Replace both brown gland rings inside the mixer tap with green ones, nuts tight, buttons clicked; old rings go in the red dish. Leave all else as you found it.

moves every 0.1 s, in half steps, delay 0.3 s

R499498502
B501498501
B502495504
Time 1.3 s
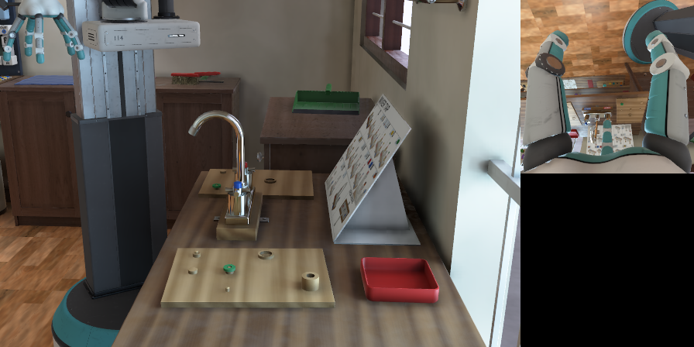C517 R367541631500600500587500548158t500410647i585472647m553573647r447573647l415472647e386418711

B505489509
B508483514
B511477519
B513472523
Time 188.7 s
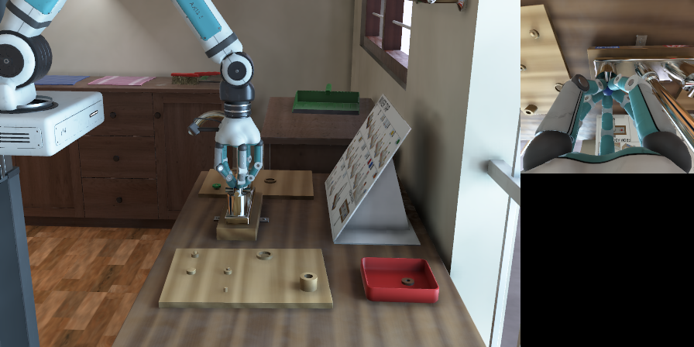C517 R487606576500600500585500553011t500485646i515495646m509511646r493510646l488496646e423464574

R499498497i500500499m500500499r500500499l500500499
R496490499t500497499i503499499m502502499r498502499l498499499
R496480499500502500500t500496500i504499500m502503500r498503500l497498500
R496476499t500497500m502503500r498503500l497498500
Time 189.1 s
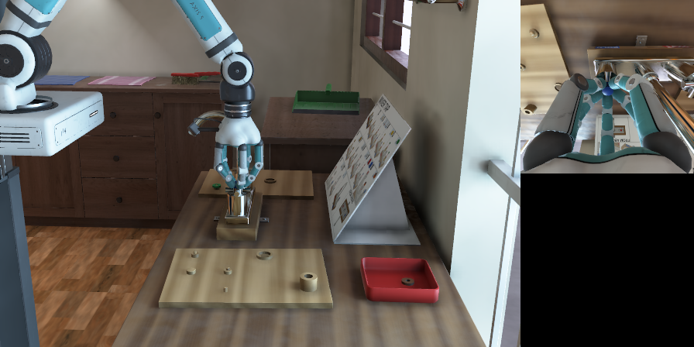C517 R487606576500600500585500553015t500483646i517495646m510513646r492511646l486496646e423464575

R496478499i501499501r498504501l496499501
R498486499m501501501r498503501
R498494499l497500501
Rm500501501
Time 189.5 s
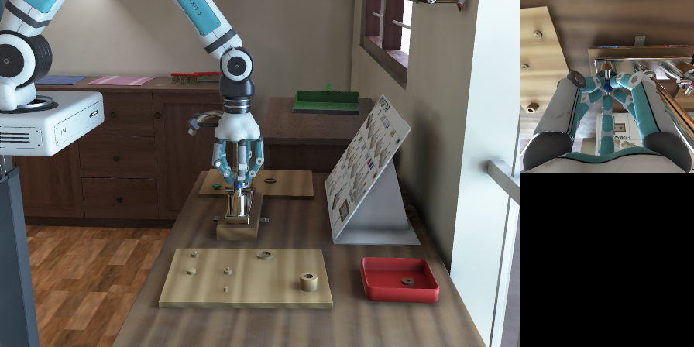C517 R487603576500600500585501553021t500480646i520494646m511515646r490514646l484494646e421463575

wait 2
Rt500503500i497501500m498497500r502497500l504501500
Rt500504500i495502500m497496500r503496500l505501500
Rt500504500m497496500l505501500
R499498497501498498500t500504501i495502500m497495500r503496500l506502500
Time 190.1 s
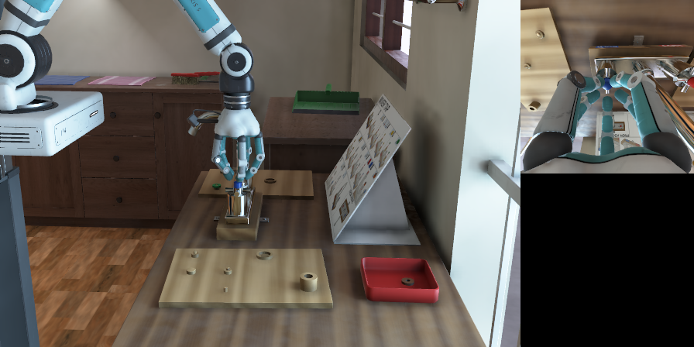C517 R487601577500600500585501553025t500480646i520493647m512517647r488516646l480494647e420462575

Rt500504501i495502500m497495500r503496500l505502500
Rt500505500i495502500m497495500r503496500l506502500
Rt500506500i494502500m496495500r503495500l506502500
R498500499t500506499i494502499m496495499r503495499l506502499
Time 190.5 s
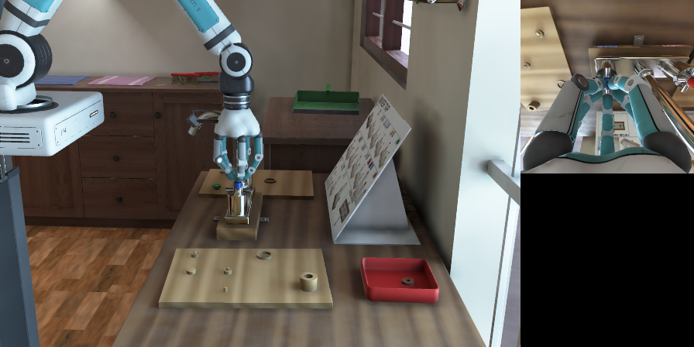C517 R487601577500600500585500553014t500484647i515495647m509512647r491512647l486495647e420462575

R498506499t500506499i493502500m495493501r504494500l508503501
R498512499500502500500t500507499i492503501r505493501
R499516497t500506497i492503496m495493495r505493496l509502495
R497516497t500508496i490503493m493491494r506491493l512503495
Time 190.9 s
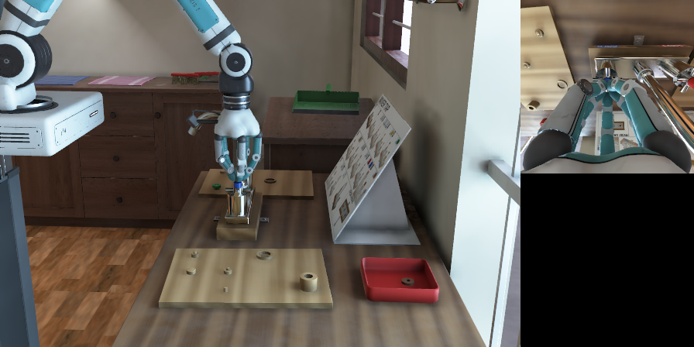C517 R487601577500600500585500553007t500489648i511496648m507509648r493509648l490497648e420462575

R496524499t500510495i487504493m491488494r507489493l514505494
R496530499t500513493i483506490m488484491r510485490l519506491
R496536499t500514493i481507490m487483490r511484490l520507489
R494542498i481507489
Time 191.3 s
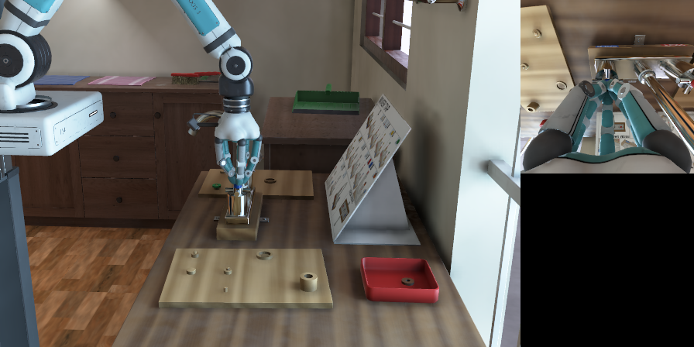C517 R487603577501600500585500553005t500490648i510496649m506508650r494509649l491497651e421463575

R494544498
hold
hold
R494522498t500511493i484506490m489487491r508487491l516506492
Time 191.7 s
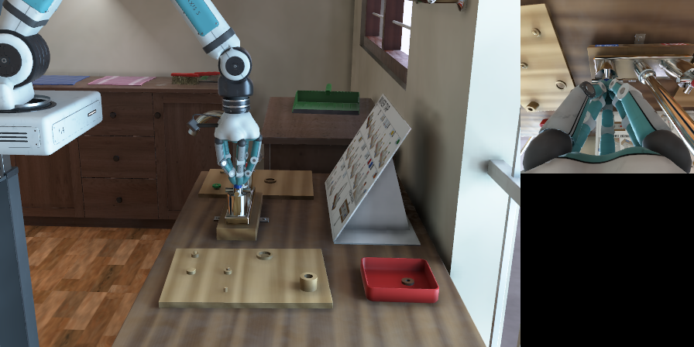C517 R487603577502600500585499553003t500490649i510496650m506506651r495508650l493497651e422463575

R494506498t500501496i496502494m496497495r501497495l503502496
R494500498t500487499i509498496m506510497r493508497l489496497
R496498499t500484499i514496497m510516497r491512497l484495496
R496494499t500488500m508512497l481494495
R496488499l488496498
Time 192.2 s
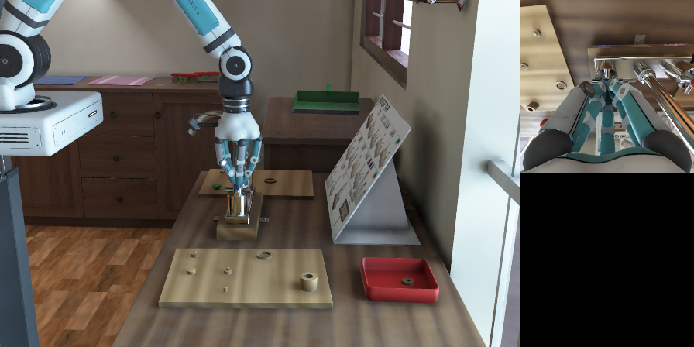C517 R487603577501600500585500553004t500489648i510496650m506507651r495508649l492497651e421463575

R496468499l495498500
R498444499
R499418504
R499404510
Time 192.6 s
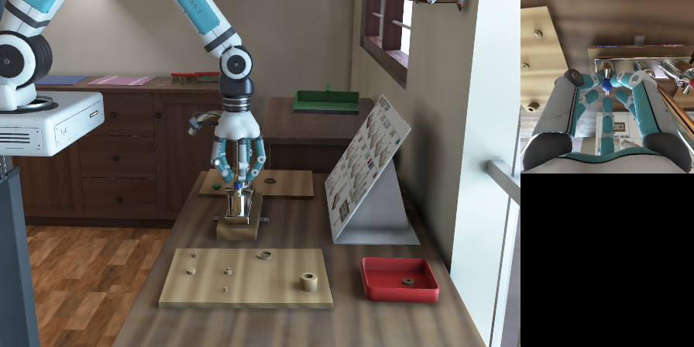C517 R487602577500600500585500553032t500475647i522492646m514519647r487519646l477492646e420462575

R500398519
R498400529
R500408542
R500416555502498501500
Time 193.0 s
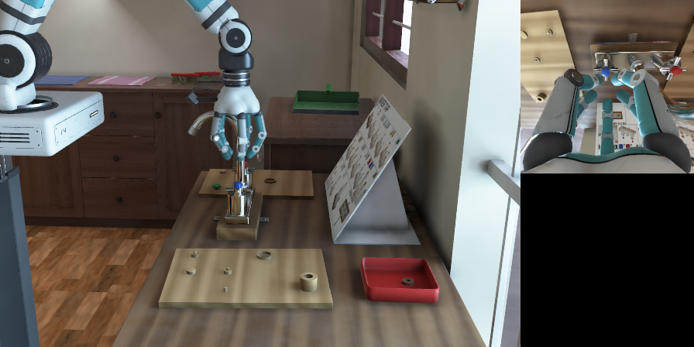C517 R487586578501600500585500553033t500475647i524492647m514520647r486520646l476492647e410456575

R501434570
R500454585
R502486594
R503516594
